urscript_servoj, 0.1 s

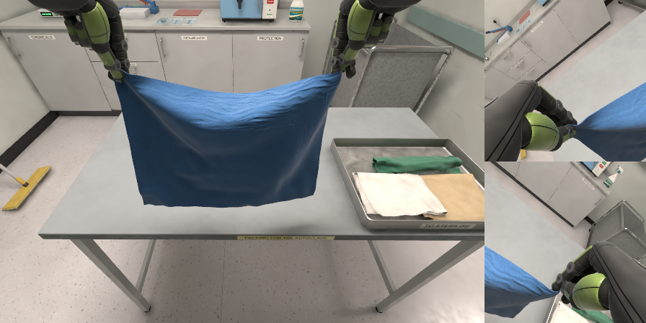R joints 150 38 -119 103 106 -72 57, 456 -152 1197, 1 1 -100, 100 1 1, 0, tips 15 56 119, 24 47 125, 5 38 120, -10 43 56, -22 42 51. L joints 150 44 -118 104 103 -75 54, 455 200 1192, 1 0 -100, -100 0 -1, 0, tips 17 -43 124, 22 -51 126, 6 -45 124, -10 -43 56, -22 -42 51. Torso joints 371. Base. Head 0 44. Camera 92 5 1344, 72 0 -69, 0 -100 0
servoj([2.6231, 0.6704, -2.0741, 1.7919, 1.8432, -1.2571, 0.9989]) # right
rq_move(255) # right
set_thumb([0.015, 0.056, 0.119]) # right
set_index([0.024, 0.047, 0.125]) # right
set_middle([0.005, 0.038, 0.120]) # right
set_ring([-0.010, 0.043, 0.056]) # right
set_little([-0.022, 0.042, 0.051]) # right
servoj([2.6143, 0.7704, -2.0675, 1.8113, 1.7965, -1.3048, 0.9433]) # left
rq_move(255) # left
set_thumb([0.017, -0.043, 0.124]) # left
set_index([0.022, -0.051, 0.126]) # left
set_middle([0.006, -0.045, 0.124]) # left
set_ring([-0.010, -0.043, 0.056]) # left
set_little([-0.022, -0.042, 0.051]) # left
set_torso([0.371])
set_base([0.000, 0.000, 0.0000])
set_head([0.0006, 0.7695])

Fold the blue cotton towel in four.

servoj([2.6336, 0.6713, -2.0705, 1.8041, 1.8465, -1.2629, 1.0094]) # right
set_thumb([0.018, 0.069, 0.112]) # right
set_index([0.020, 0.037, 0.119]) # right
set_middle([0.004, 0.034, 0.117]) # right
set_ring([-0.010, 0.044, 0.056]) # right
servoj([2.6254, 0.7821, -2.0669, 1.8259, 1.7975, -1.3118, 0.9472]) # left
set_thumb([0.018, -0.072, 0.110]) # left
set_index([0.019, -0.035, 0.119]) # left
set_middle([0.004, -0.033, 0.116]) # left
set_ring([-0.011, -0.044, 0.055]) # left
set_little([-0.021, -0.041, 0.051]) # left
set_base([0.003, -0.001, -0.0004])
